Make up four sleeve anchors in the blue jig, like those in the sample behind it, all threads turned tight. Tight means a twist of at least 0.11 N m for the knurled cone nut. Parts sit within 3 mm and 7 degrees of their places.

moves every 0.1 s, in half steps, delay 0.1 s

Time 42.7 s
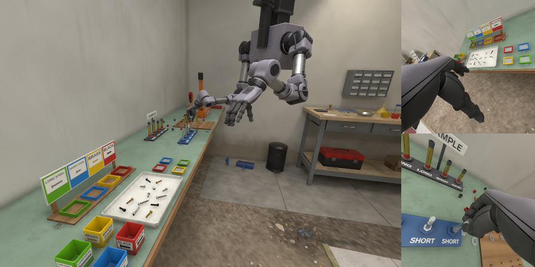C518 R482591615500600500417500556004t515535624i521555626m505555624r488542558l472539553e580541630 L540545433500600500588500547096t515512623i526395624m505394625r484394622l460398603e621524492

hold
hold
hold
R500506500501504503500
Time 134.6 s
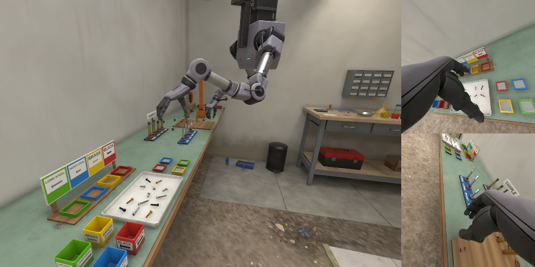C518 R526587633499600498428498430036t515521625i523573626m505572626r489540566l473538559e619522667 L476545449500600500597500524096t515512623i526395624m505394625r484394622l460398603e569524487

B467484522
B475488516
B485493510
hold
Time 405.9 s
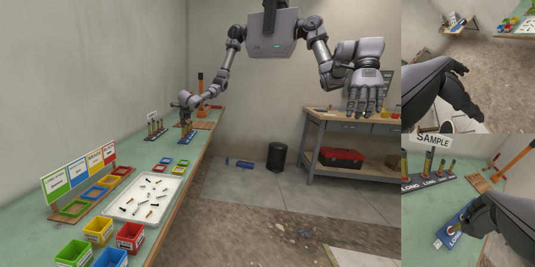C518 R471585560500600500491500600014t515533624i522563625m505561625r488543556l472540551e534519587 L624527402500600500553500585096t515512623i526395624m505394625r484394622l460398603e664506493

R500500500500436500500t500498500i500503500m500503500
R502502501500414500500t500496500i500504500m500504500
R502502501498396499500i500502500
R503500503498388499500r500499502l500499502
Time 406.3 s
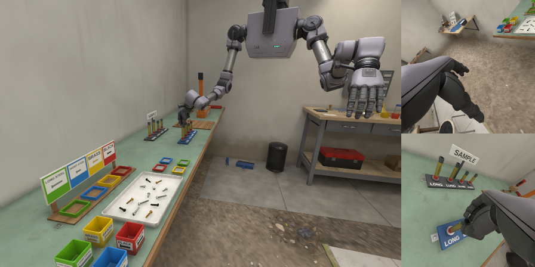C518 R471585560501600500440500580020t515530624i522566625m505565625r488543556l472540551e542522595 L624527402500600500553500585096t515512623i526395624m505394625r484394622l460398603e664506493

R501500504499388502500t500498500r500499505l500499504
R499500502497386501500r500499505l500499504
R500500500497388501500r500499505l500499505
R499498502497390501500r500499505l500499504
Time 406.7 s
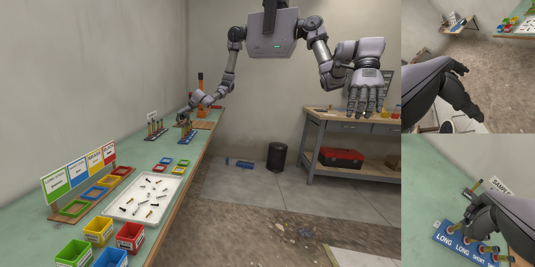C518 R472585561501600501400501508023t515528624i522566625m505566625r488542560l473539555e550523616 L624527402500600500553500585096t515512623i526395624m505394625r484394622l460398603e664506493

R499498502498390499500r500499504l500499504
R497498501496392499500r500499503
R497498501496394499500
R497498501498398499500
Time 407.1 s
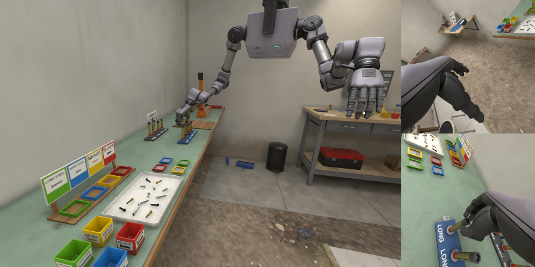C518 R472585561500600501426501433023t515528624i522566625m505566625r489540565l473538559e543517635 L624527402500600500553500585096t515512623i526395624m505394625r484394622l460398603e664506493

R498500499499402497500
R498500499499404497500
R498498499499402497500
R498496499499398497500
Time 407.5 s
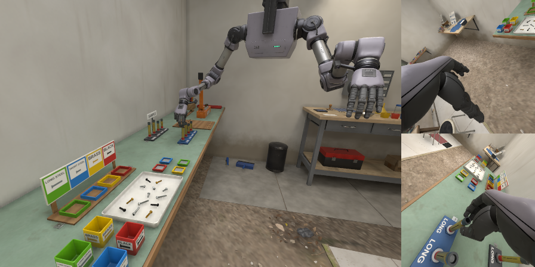C518 R472586561499600502489501401023t515528624i522566625m505566625r489540566l473538559e526509641 L624527402500600500553500585096t515512623i526395624m505394625r484394622l460398603e664506493

R497496497499396496500
R499496496499390496500
R499496496499388496500
R501496498499388496500
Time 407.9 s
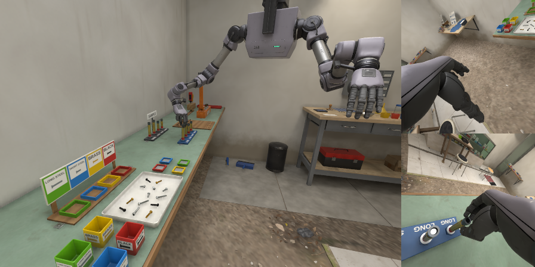C518 R471585561498600500563501422023t515528624i522566625m505566625r489540566l473538559e513507627 L624527402500600500553500585096t515512623i526395624m505394625r484394622l460398603e664506493

R501498496501386496500
R502496494501398498500
R501496496503438497500
R500496500503476497500
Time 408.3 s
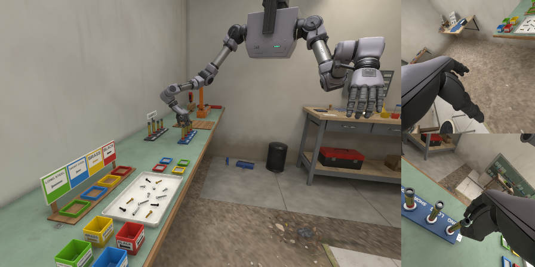C518 R471585560500600498599500487023t515528624i522566625m505566625r489540566l473538559e509509602 L624527402500600500553500585096t515512623i526395624m505394625r484394622l460398603e664506493

R499498502503496499500
R503500499
Rt500501500i500499500m500498500
Rt500504500i500496500m500495500
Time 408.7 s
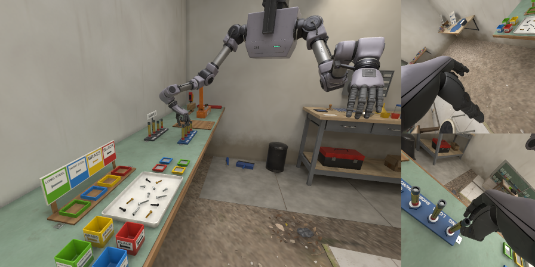C518 R471585561500600500600500491023t515528624i522566625m505566625r489540566l473538559e509508598 L624527402500600500553500585096t515512623i526395624m505394625r484394622l460398603e664506493

hold
Rt500504500i500496500m500496500
Rt500503500i500496500
Rt501506498i500497499m500497498
Rt502519493i499492497m500491496r500500498l500500498
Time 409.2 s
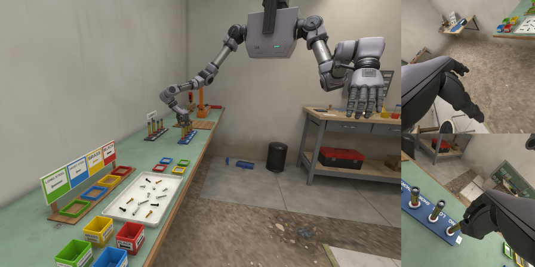C518 R471585561501600500600499491014t515531624i522562625m505561625r489540566l473538559e509508597 L624527402500600500553500585096t515512623i526395624m505394625r484394622l460398603e664506493

Rt503528488i499487495m500487494r500500497
R500500500500502500500t503525490m500489495l500500497
R499500497500506500500i499486495m500488494r500500497
R499500497499516502500t502523491i499487495m500488495r500500497l500500498
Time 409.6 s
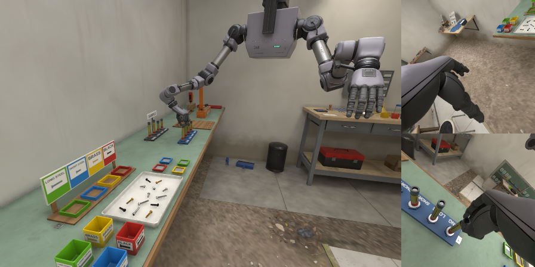C518 R471585561501600500600499490010t515535623i522561625m505559624r489540563l473538557e509508597 L624527402500600500553500585096t515512623i526395624m505394625r484394622l460398603e664506493

R498500499499534502500t502521492i499488496m500489496l500500498
R499500502500554500500t502519493i499489496m500490496r500500497l500500498
R497500503500580500500t503517494i499491497m500491496l500501498
R499502504499604502500t503515495i499492498m500492497r500501497l500501498
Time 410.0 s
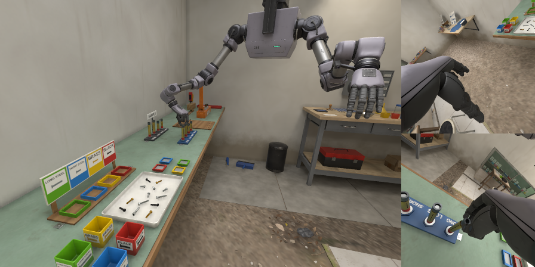C518 R471585560500600500594500466010t514534623i522560625m505559625r489540560l473538554e509509605 L624527402500600500553500585096t515512623i526395624m505394625r484394622l460398603e664506493

R500502506500616500500t503514496i499493498m500493497l500501498
R502502505498614499500t503513496m500494497l500501498
R501502503497612501500t502512496i500494498r500501499
R503502503499610502500t502511496i500495498m500496498l500501499
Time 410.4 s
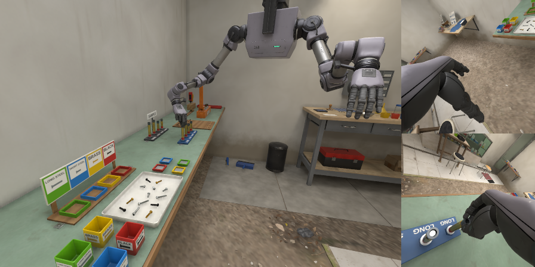C518 R471585561500600501542501409011t515534624i522560625m505559625r488541557l472539552e514507630 L624527402500600500553500585096t515512623i526395624m505394625r484394622l460398603e664506493

R504502501497602501500r500501499
R502502501497596501500t502514496i500494498m500495498r500501499
R502502501499598502500t503517494i499492497m500493497
R502500501501600503500t503519493i499490497m500491496
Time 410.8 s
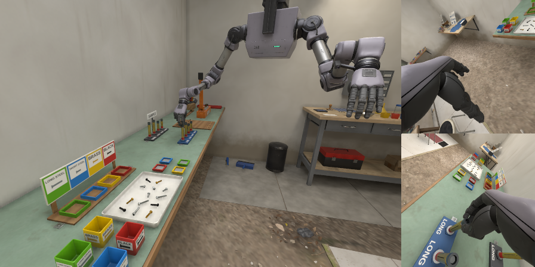C518 R471585561501600501466501406011t515534624i522560625m505559624r488542556l472540551e528510641 L624527402500600500553500585096t515512623i526395624m505394625r484394622l460398603e664506493

R504502499501602503500
R503502499501608504500t503518494i499491497
R503502499501614503500t503517494m500492497
R503502497501616503500
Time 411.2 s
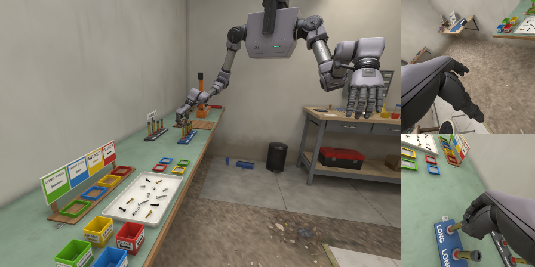C518 R471585561501600500410501456010t515534623i522560625m505559624r488543555l472540551e545519633 L624527402500600500553500585096t515512623i526395624m505394625r484394622l460398603e664506493

R503502499504616501500t503516494i499492497m500493497
R503502497504614501500t503515495
R503500497502618501500
R503500497502616501500
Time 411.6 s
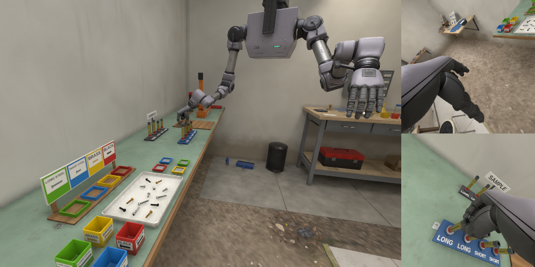C518 R472585561500600499408501539010t515534624i522560625m505559625r488543555l472540551e549524612 L624527402500600500553500585096t515512623i526395624m505394625r484394622l460398603e664506493

R501500498503618499500
R499500496503618499500
R501500498503602499500
R503500499503560497500
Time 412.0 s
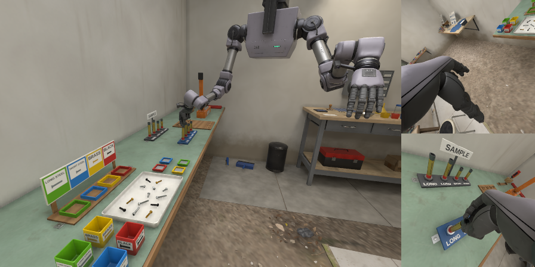C518 R472585560499600499469501595010t515534624i522560625m505559624r488543555l472540551e539521591 L624527402500600500553500585096t515512623i526395624m505394625r484394622l460398603e664506493

R502500501503520497500
hold
hold
R498500499500498500500t501510497i500495499m500496499
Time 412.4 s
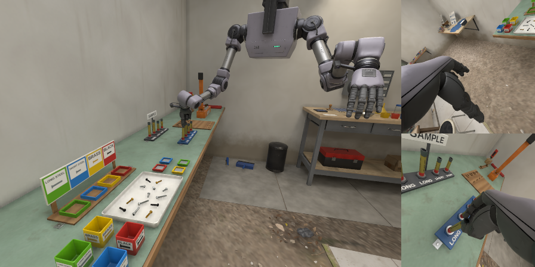C518 R472585560500600500496500600010t515534624i522560625m505558624r488543555l472540551e533518586 L624527402500600500553500585096t515512623i526395624m505394625r484394622l460398603e664506493

R496500501500494500500t500502500i500499500m500499500
R496500501500486500500t500499500i500501500m500501500
R500500500500476500500
R502500501500456500500t500500499
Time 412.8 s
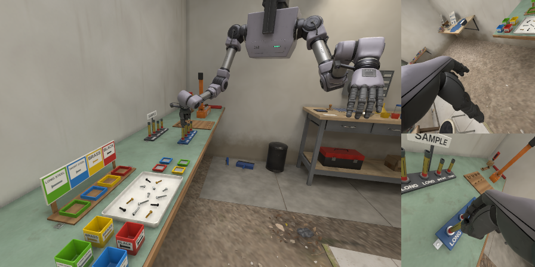C518 R471585560500600500490500600013t515532624i522561625m505559625r488543555l472540551e534519587 L624527402500600500553500585096t515512623i526395624m505394625r484394622l460398603e664506493

R502500501500434500500t500499500i500501500m500501500
R502502501500412500500t500497500i500503500m500504500
R502502501498396499500t500497500i500503500
R501500503497392501500
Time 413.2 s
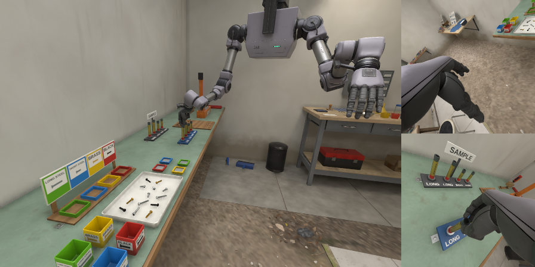C518 R471585560501600501446500584017t515531624i522563625m505561625r488543555l472540551e542522595 L624527402500600500553500585096t515512623i526395624m505394625r484394622l460398603e664506493

R499498502499388502500m500503500r500498504l500498504
R501500503499386502500t500499500r500499505l500499504
R501500503498388499500r500500506l500499505
R499500504498386499500i500501500r500499506l500499505
